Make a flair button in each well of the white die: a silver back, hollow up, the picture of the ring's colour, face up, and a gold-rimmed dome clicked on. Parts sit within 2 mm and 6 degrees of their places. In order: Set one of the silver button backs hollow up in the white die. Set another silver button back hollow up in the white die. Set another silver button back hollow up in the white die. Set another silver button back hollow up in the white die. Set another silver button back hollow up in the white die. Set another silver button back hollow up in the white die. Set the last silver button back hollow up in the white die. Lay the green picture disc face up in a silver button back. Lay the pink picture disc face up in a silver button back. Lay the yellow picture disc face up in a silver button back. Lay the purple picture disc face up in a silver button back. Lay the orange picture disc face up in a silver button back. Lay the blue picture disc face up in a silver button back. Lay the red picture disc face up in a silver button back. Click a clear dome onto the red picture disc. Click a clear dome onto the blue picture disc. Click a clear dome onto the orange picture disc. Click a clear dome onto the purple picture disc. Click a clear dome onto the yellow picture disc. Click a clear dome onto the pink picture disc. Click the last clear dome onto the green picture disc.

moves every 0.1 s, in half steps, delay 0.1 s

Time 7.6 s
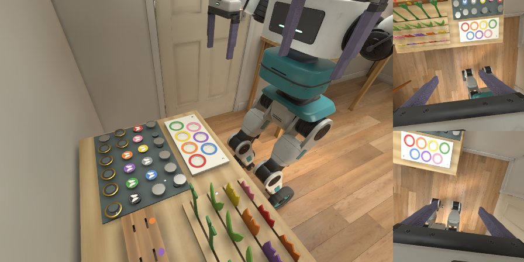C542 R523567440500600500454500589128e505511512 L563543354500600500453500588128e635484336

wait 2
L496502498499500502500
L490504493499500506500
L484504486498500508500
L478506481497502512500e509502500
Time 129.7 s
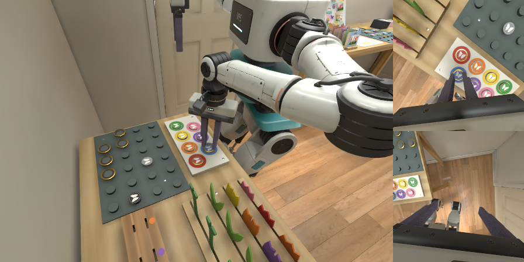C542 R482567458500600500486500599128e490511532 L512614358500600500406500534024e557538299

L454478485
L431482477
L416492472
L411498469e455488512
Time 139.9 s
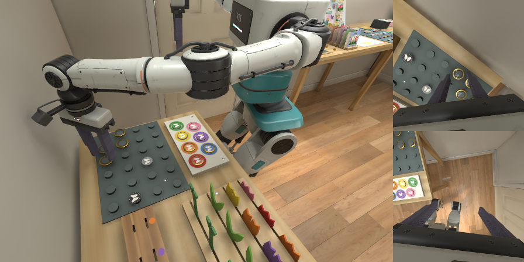C542 R482567458500600500486500599128e490511532 L431614345500600500406500534051e505539332

L500516500
L499532502
L499528502
L500514500
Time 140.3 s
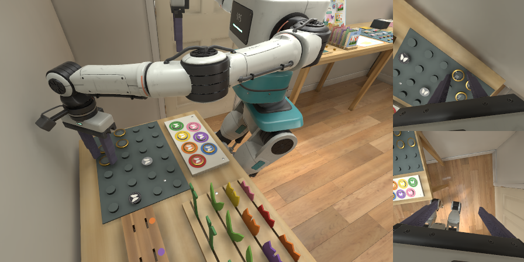C542 R482567458500600500486500599128e490511532 L431618346500600501406500534051e504541333

hold
L500502500
L500500500500500500478
hold
hold
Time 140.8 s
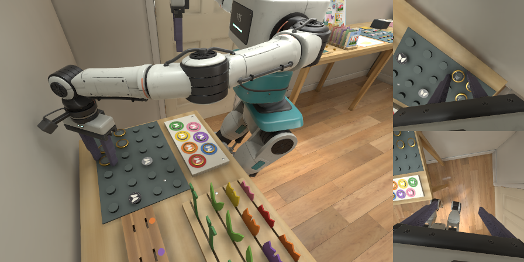C542 R482567458500600500486500599128e490511532 L431619346500600500406500534051e504541333

hold
hold
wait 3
L500482500
L504466502
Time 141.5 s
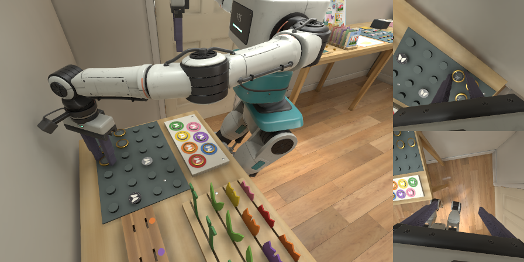C542 R482567458500600500486500599128e490511532 L431619345500600500406500534040e504541333

L521464508
L543472516
L566482524
L583490530e547480447
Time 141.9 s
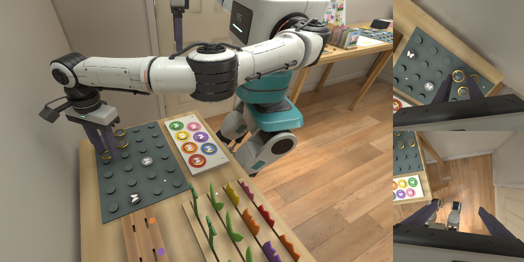C542 R482567458500600500486500599128e490511532 L437612348500600500406500534040e511537324

L591496532
L593498533501500498500
L593500533
L590502534
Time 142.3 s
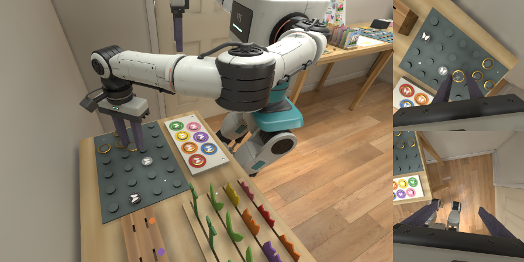C542 R482567458500600500486500599128e490511532 L457611355499600500406499534040e522534314

L590502534
L591500532
L591500532
L590502534e530496483
